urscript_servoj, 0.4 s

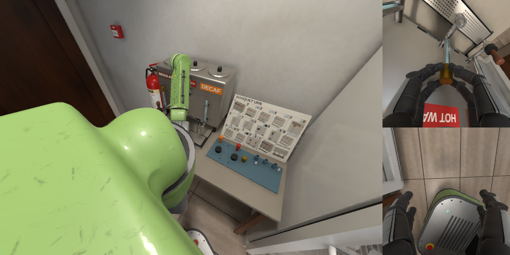R joints 0 -33 45 28 154 49 -31, 224 -234 436, -3 -15 -99, -89 -45 9, 126, tips 18 -74 147, 18 74 147, -18 74 147, -18 -74 147. L joints 57 25 60 44 44 -127 -41, 415 717 1044, 23 39 -89, -87 49 -1, 6, tips 18 10 147, 18 -11 147, -18 -12 147, -18 14 148. Torso joints 652. Base. Head 58 46. Camera 74 71 1501, 37 59 -72, 85 -53 0
servoj([-0.0012, -0.5701, 0.7898, 0.4819, 2.6946, 0.8637, -0.5332]) # right
rq_move(0) # right
set_thumb([0.018, -0.074, 0.147]) # right
set_index([0.018, 0.074, 0.147]) # right
set_middle([-0.018, 0.074, 0.147]) # right
set_ring([-0.018, -0.074, 0.147]) # right
servoj([0.9874, 0.4351, 1.0423, 0.7708, 0.7600, -2.2190, -0.7171]) # left
rq_move(244) # left
set_thumb([0.018, 0.010, 0.147]) # left
set_index([0.018, -0.011, 0.147]) # left
set_middle([-0.018, -0.012, 0.147]) # left
set_ring([-0.018, 0.014, 0.148]) # left
set_torso([0.652])
set_base([0.000, 0.000, 0.0000])
set_head([1.0172, 0.7969])

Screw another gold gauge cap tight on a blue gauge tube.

servoj([-0.0016, -0.5683, 0.7889, 0.4808, 2.6944, 0.8643, -0.5330]) # right
servoj([1.1104, 0.5166, 0.9777, 0.7165, 1.0975, -2.2648, -1.2324]) # left
rq_move(255) # left
set_thumb([0.018, -0.002, 0.142]) # left
set_index([0.018, 0.006, 0.139]) # left
set_middle([-0.018, 0.005, 0.140]) # left
set_ring([-0.018, -0.006, 0.140]) # left
set_base([0.000, 0.000, -0.0004])
